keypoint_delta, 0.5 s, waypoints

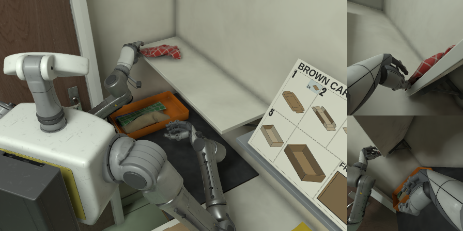R -29 956 1055, -96 21 20, 20 0 98, 33, tips 15 26 134, 25 75 135, 7 75 135, -11 76 131. L -158 740 1353, 29 31 91, -9 95 -30, 11, tips 17 -40 137, 25 -81 135, 7 -53 136, -11 -51 132. Base. Camera 1108, 0 64 77, 100 1 0

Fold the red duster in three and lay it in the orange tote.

R500500500502500505500500496t501500500i500501499m500499500 L502500502501490502499510496t503476492i499512498m500505497r500491500 B500500500
